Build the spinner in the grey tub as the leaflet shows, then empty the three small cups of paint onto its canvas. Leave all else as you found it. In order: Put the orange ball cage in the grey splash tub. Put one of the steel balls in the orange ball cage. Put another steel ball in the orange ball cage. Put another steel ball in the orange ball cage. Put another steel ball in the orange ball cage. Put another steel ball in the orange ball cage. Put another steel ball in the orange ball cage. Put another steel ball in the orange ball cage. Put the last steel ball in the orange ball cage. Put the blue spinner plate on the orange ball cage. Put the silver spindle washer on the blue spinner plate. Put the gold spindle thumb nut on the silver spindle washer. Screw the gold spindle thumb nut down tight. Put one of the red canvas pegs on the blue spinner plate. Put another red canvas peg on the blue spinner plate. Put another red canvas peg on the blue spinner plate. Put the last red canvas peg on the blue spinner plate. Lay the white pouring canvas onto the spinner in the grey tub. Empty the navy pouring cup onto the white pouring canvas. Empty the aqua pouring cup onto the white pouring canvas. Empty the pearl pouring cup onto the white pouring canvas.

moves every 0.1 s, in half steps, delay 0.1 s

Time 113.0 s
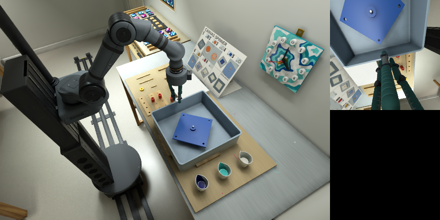C550 R500682421499600501444500417026e454575409

R555498408499500499500
R553508412
R547526423
R538540437
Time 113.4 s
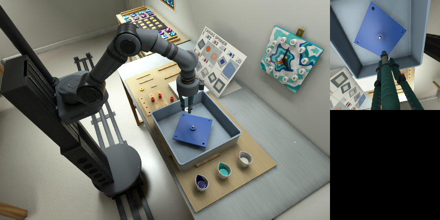C550 R512682401499600501444500417026e461580399

R525544462
R512538484
R503522497
hold
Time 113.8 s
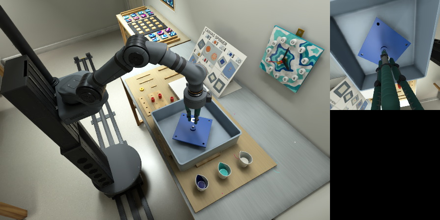C550 R518690392500600501444500417026e467588394

hold
hold
hold
R500516500
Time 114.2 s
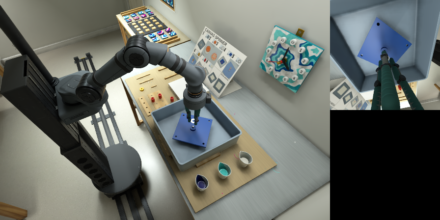C550 R517691392500600500444500417026e467588394

R499534501
R499546501
R501546501
R500536500
